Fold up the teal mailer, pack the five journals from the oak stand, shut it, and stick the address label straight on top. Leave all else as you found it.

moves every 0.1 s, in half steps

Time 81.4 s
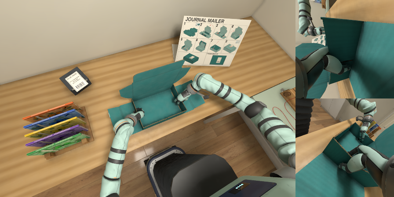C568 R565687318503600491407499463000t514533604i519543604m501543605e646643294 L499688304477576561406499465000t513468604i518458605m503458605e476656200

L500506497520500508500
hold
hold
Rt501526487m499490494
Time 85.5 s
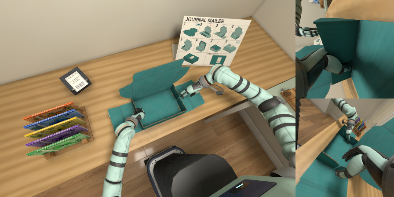C568 R572664321499600494401498483040t513513604i518565606m504566605e657633297 L500687304475571565406499465000t512468604i518459605m503458605e477658198

R533482511494536502500
R531484510494534502500 Lm501508496
R534488510492534503500
R538496512492536503500
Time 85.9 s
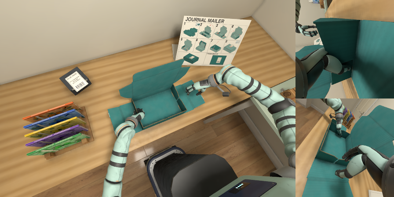C568 R579662324495599489401496511040t513513604i518565606m504566605e667630294 L500687304475571566406499465000t513468604i518459605m505458605e477658198

R541502513492536503500
R544506513491534504500 Lm499509495
R545510515491534504500
R546512516491534504500e536504472
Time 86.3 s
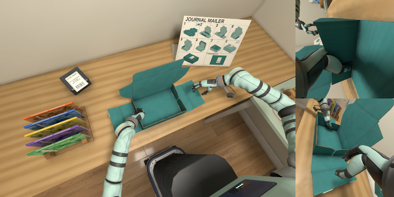C568 R589664327488598485407495537040t513513604i518565606m504566605e676629289 L500687304475571566406499465000t513468604i518459605m504458605e477658198

R545510515491534504500
R546512514492534503500 Lt506471485i497519490m500507496
R546512514493534505500
R545512515492534506500
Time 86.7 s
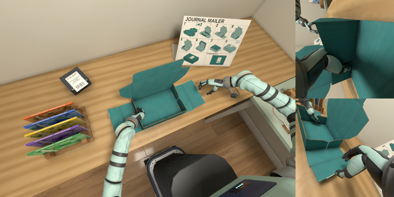C568 R599667331480596482421494561040t513513604i518565606m504566605e685629282 L500687304475571566406499465000t513468604i518458605m502458605e477658198

R541518513491534504500
R536530509492534503500
R526546506493534505500
R513564501495534506500
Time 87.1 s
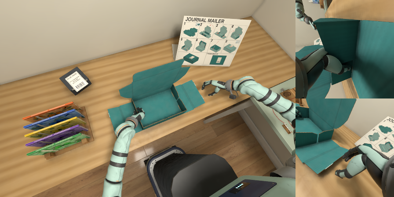C568 R606676333471594483440496580040t513513604i518566606m504566605e690630276 L500687304475571566406499465000t513468604i518458605m502458605e477658198

R503570498495532506500
R500562497496528505500e488554472
R499544496500518503500
R498520497500508500500
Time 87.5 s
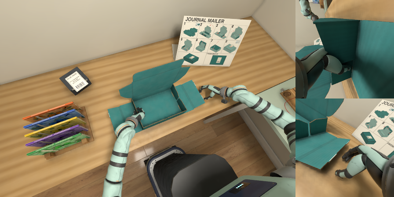C568 R607688333465593486454496589040t513513604i518566606m504566605e688640270 L500687304474571566406499465000t513468604i518458605m502458605e477658198

R499502498500502500500
hold
hold
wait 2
R494496499
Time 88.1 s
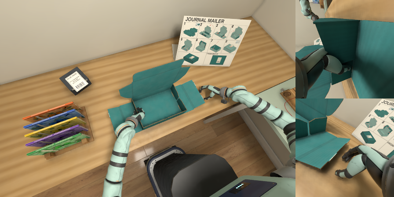C568 R607688333465593486455496589040t513513604i518566606m504566605e688640270 L500687304474571566406499465000t513468604i518458605m502458605e477658198

Lt505471485
R496498498
hold
hold
R485490493
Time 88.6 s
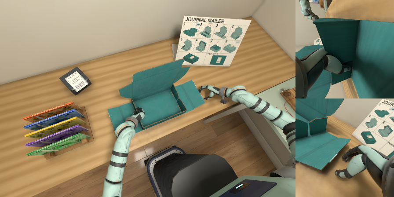C568 R606688333465592486455496589040t513513604i518566606m504566605e688641270 L500687304474571565406499465000t512468604i518458605m502458605e477658198

R470480489503496500500
R466462487504488502500
R467448489508482504500
R469448488511474505500
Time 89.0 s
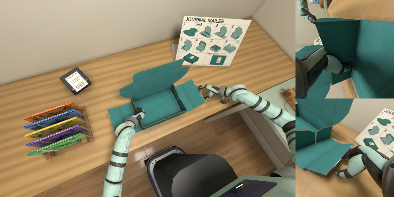C568 R600681331464592486448492585040t513513604i517566606m504566605e687639273 L500687304474571565406499465000t512468604i518458605m502458605e477658198

R469456488511468505500
R470466489512466504500
R471470491515466504500
R473472493515466504500i501500499
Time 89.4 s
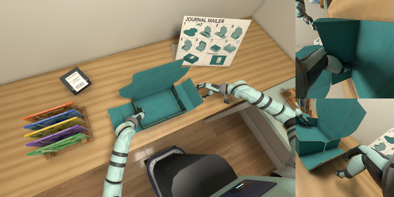C568 R594673329465593487429483568040t513513604i517566606m504566605e686636277 L500687304474571566406499465000t512468604i518458605m502458605e477658198

R473474493514466502500
R470476492514466502500 L497506500
R469476490513468505500
R470478492513468505500 Lt504472485i497520489m503508495
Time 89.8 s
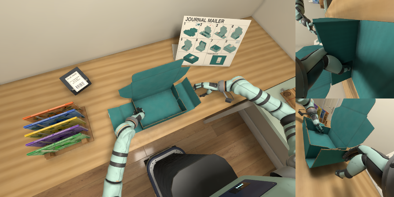C568 R588668327465593488415474546040t513513604i518565605m504566605e682636280 L500687304475571566406499465000t512468604i518458605m502458605e477658198

R468480493515466504500i500501501
R467482492513466505500
R467484492513468505500
R465486493513468505500
